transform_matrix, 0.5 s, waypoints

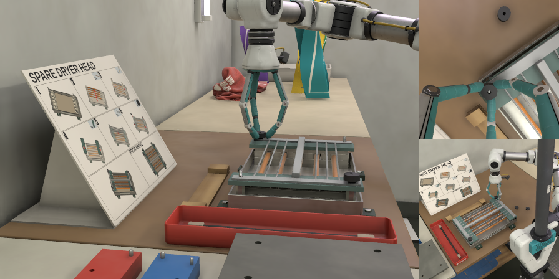R 547 -113 65, 0 0 -100, -43 90 0, 22, tips 0 -17 199, 17 6 200, -12 12 199. Camera 368 1149 325, 22 -95 -21, -97 -23 0
matrix: -0.901 -0.433 -0.003 0.547 -0.433 0.901 0.004 -0.113 0.001 0.005 -1.000 0.065; gripper: 0.022; thumb: 0.000 -0.017 0.199; index: 0.017 0.006 0.200; middle: -0.012 0.012 0.199

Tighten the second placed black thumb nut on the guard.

matrix: -0.935 0.355 0.002 0.546 0.355 0.935 0.004 -0.114 0.000 0.004 -1.000 0.066; gripper: 0.005; thumb: 0.000 -0.004 0.194; index: -0.007 0.007 0.193; middle: -0.003 -0.010 0.192
